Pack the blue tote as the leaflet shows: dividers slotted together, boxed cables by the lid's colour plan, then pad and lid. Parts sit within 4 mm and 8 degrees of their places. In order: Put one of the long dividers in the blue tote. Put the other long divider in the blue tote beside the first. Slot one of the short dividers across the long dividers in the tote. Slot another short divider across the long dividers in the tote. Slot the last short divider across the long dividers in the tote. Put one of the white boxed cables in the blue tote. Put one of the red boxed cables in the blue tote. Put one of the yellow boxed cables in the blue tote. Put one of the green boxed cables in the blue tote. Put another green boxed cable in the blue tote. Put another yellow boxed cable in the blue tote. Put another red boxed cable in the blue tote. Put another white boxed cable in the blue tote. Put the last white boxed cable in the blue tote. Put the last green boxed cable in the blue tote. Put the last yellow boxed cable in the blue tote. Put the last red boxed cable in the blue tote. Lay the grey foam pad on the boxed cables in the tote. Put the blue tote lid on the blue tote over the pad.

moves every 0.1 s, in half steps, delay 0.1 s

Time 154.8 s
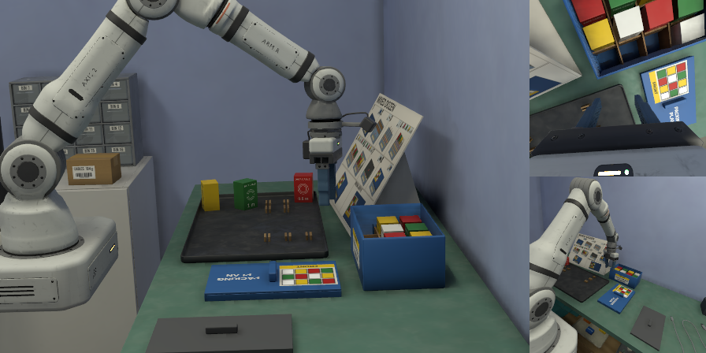C513 R524604647499600493474493404060e446498638

R453502601504516499500
R453504603504516499500
R453504603502518500500
R453502603502518500500
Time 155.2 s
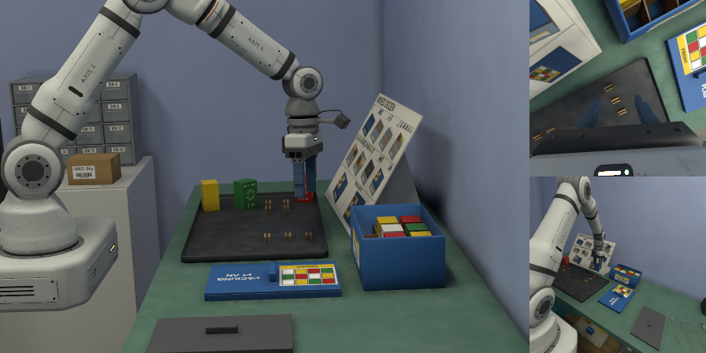C513 R514605669500600496462496408060e441495647

R453502601504516499500
R453504601504516501500
R453504601504516501500
R453504603504518499500
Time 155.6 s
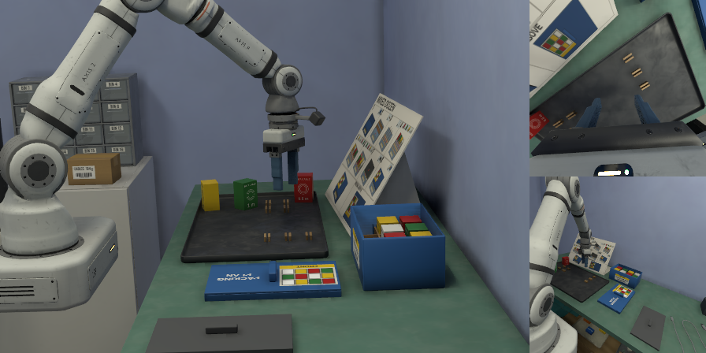C513 R503606694499600497449497414060e436495659

R453504603502518500500
R455504603502516500500
R455506603504516499500
R453504601504518499500
